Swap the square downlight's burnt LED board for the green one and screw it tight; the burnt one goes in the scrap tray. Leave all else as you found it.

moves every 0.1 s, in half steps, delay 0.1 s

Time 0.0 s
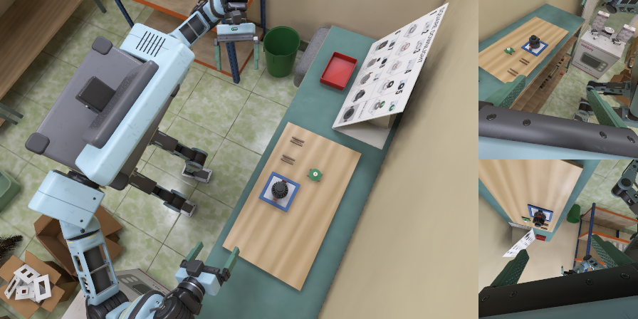C571 R464708256533560573408537512110e383720209 L477694390497561421401508509110e445718472

hold
B502503503
B505509512
B510517523
B514524532
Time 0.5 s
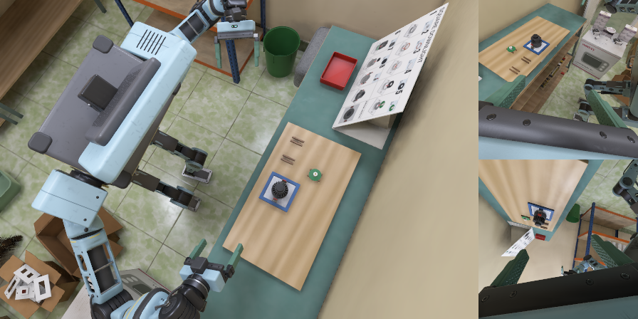C571 R469708260532560574408537510110e387720211 L478694394499561421401508507110e444718474

B517529538
B517530539
B516528536
B513522529
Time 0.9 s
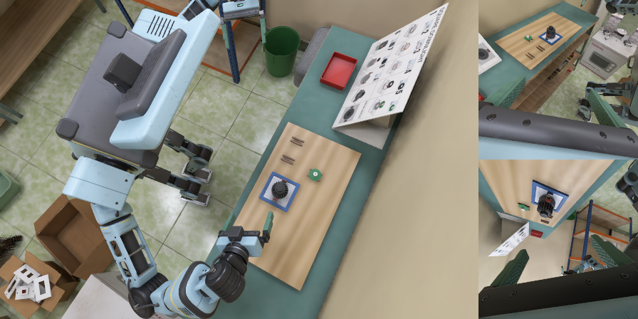C571 R490708281523560577407537499110e413720222 L485694416508561421400508496110e441718490

B509515520
B503506509
hold
hold
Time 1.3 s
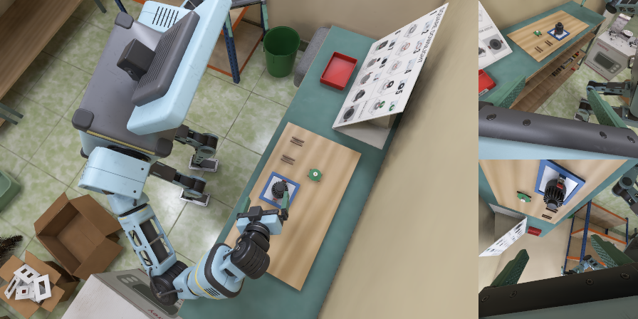C571 R499708291519560578407537494110e428720230 L486694425512560421401508491110e439718499

hold
hold
hold
hold
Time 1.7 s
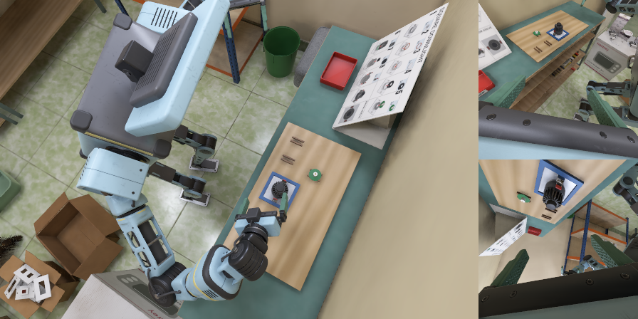C571 R498708291519560578407537495110e427720229 L486694425512561421401508491110e438718498

hold
hold
R501500502501502504500
R501502502502506509500
R503504505503512513500
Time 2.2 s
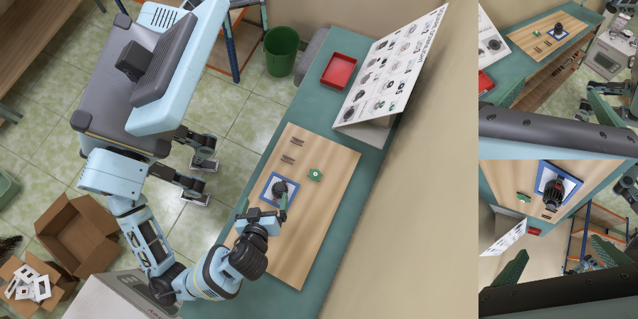C571 R498708291519560578406535496110e428720229 L486694425512561421401508491110e439718499

R504506507506516520500
R506508510507522530500
R508510510508528537500
R509512512506534543500
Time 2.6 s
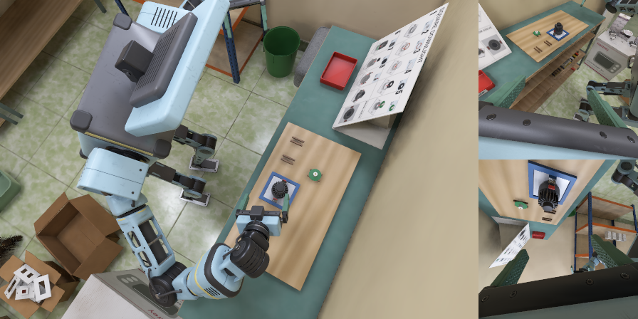C571 R499710293519561577402516511110e428719229 L486694425512561421401508491110e439718499

R511512513506536545500
R511514513504538546500
R509514512504538546500
R509512514502538546500
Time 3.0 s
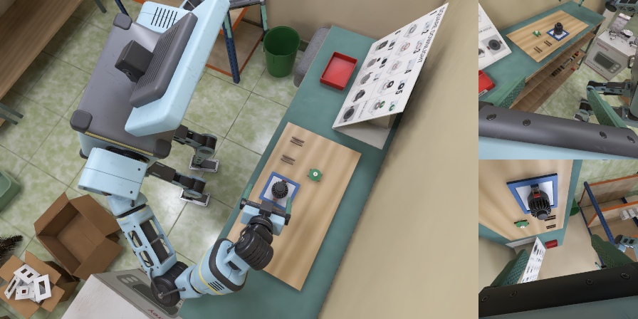C571 R502713296518565574409482538110e431717230 L486694425512561421401508491110e439718499

R509514512498540545500
R510514511496542542500
R510514511494542542500
R510514511492542541500
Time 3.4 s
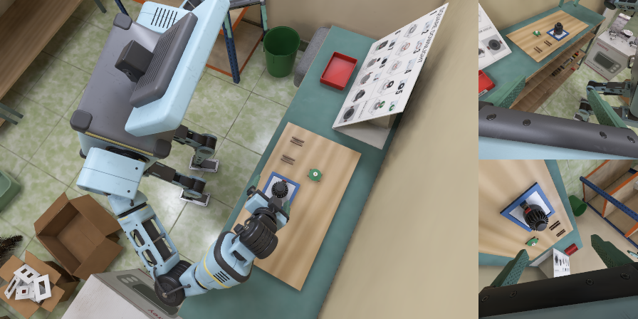C571 R504716298517573566436457563110e435714231 L486694425512561421401508491110e439718499

R510514511490542541500
R508514510489544538500
R508514510486546536500
R508514508482546535500
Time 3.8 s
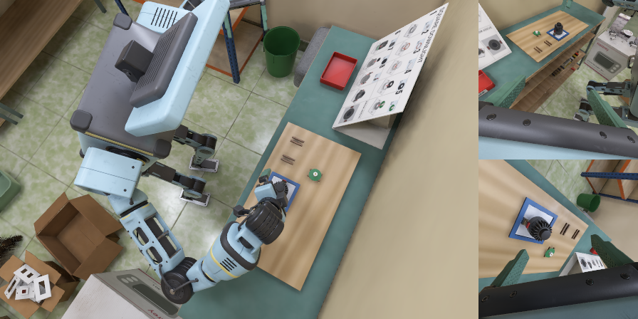C571 R505718300514582556470449581110e440711233 L486694425512561421401508491110e439718499

R506514508480546532500
R507514506479548530500
R507514506477548528500
R507512506476548525500e534468522
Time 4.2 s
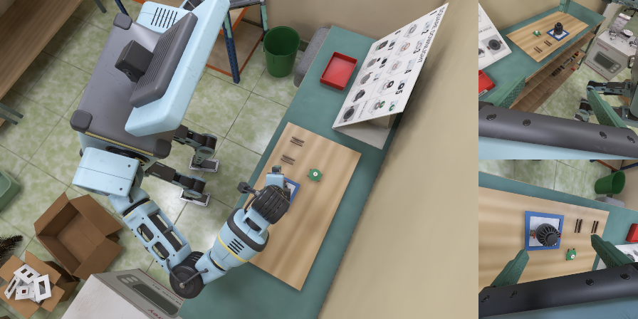C571 R507722302509593536518463591110e450704239 L486694425512561421401508491110e439718499

R507510506475548521500e531444517
R507510504474544516500e527440517
R505508503474540514500e528448523
R503508503477534511500e524456522
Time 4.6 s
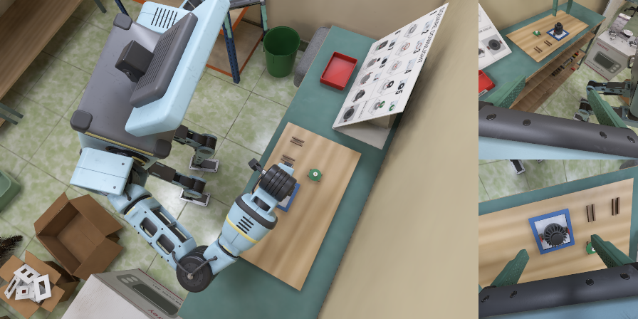C571 R509725303504599514553487584110e456693244 L486694425512561421401508491110e439718499

R503506503482526506500e518460519
R502502500489518504500
R501500502493510503500e508478510
hold
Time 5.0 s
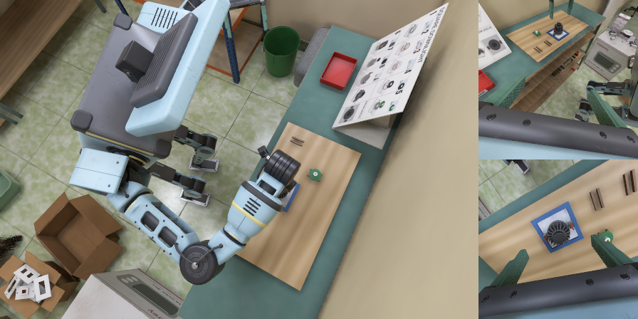C571 R509726304500600501567499574110e459686247 L486694425512561421401508491110e439718499

R500500500
R500500498500500500500
hold
R500500500500500500495
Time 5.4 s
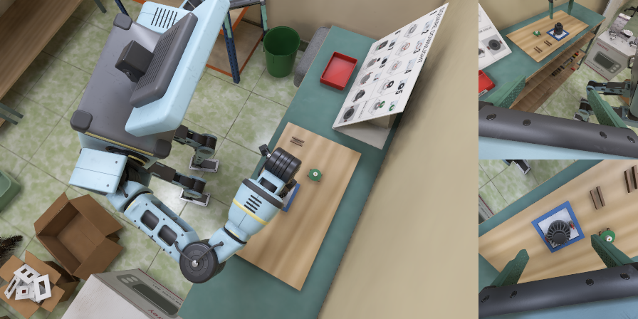C571 R509726304500600500568500573110e459686247 L486694425512561421401508491110e439718499

R500506500
R500512500500500500486
R502524500
R502534500500498500486
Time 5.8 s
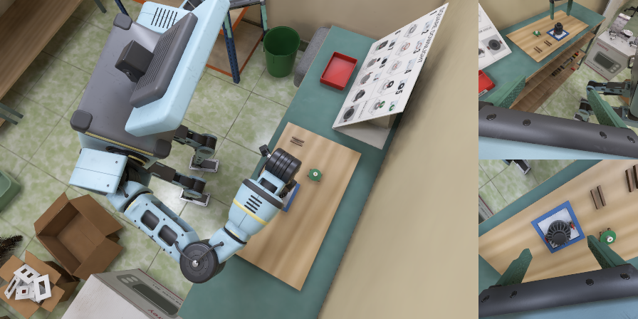C571 R509727304500600500568500573092e459687247 L486694425512561421401508491110e439718499

R502542500
R502544500500500500491
R500542500
R500536500499500498497
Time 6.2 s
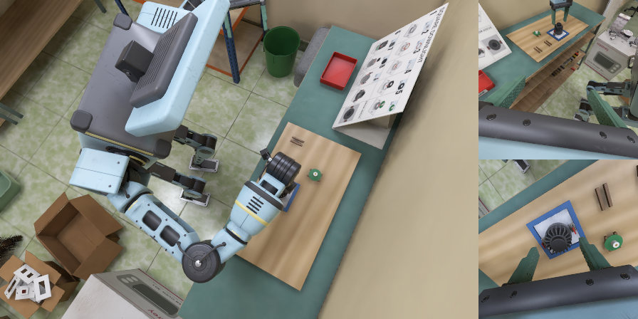C571 R510737304500600500568500574069e458692246 L486694425512561421401508491110e439718499

R500526500
R500516498500500500500
hold
hold
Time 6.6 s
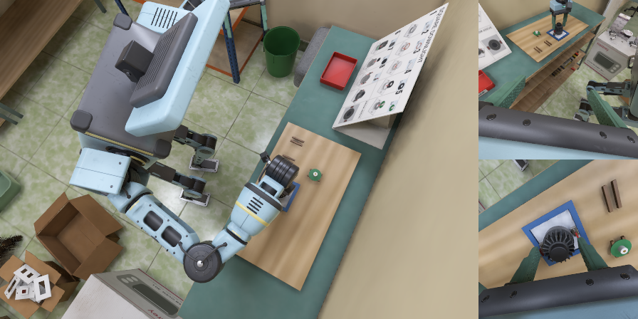C571 R510742304500600499567500574066e458694246 L486694425512561421401508491110e439718499

R500500502500500500474
hold
hold
R500500500
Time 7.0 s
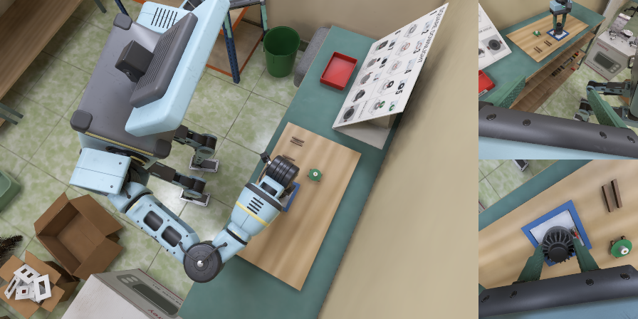C571 R510742304500600499567500574050e458694246 L486694425512561421401508491110e439718499

hold
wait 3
R500500500500476500500
R500500500500450500500
R500500500500424500500
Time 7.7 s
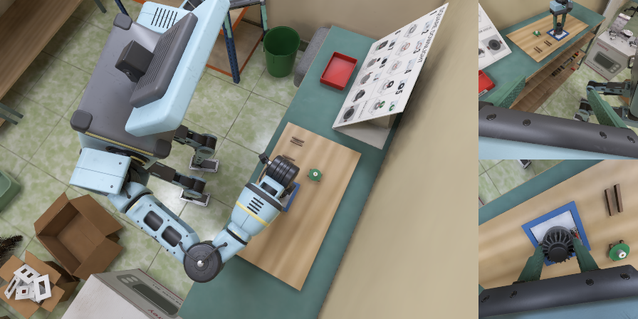C571 R510742304500600499553500585050e458694246 L486694425512561421401508491110e439718499

R500500500500404500500
R500500500500398500500e500490500
R500500500498398500500
R500500500498398500500
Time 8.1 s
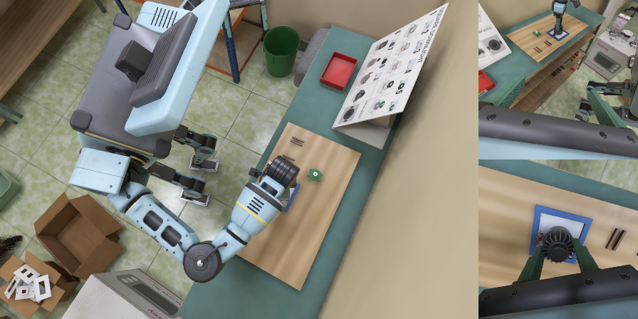C571 R510742304500600500481500598050e458693246 L486694425512561421401508491110e438718499

R500500500500398500500
R500500500500398500500
R500500500498398500500
R500500500498398500500
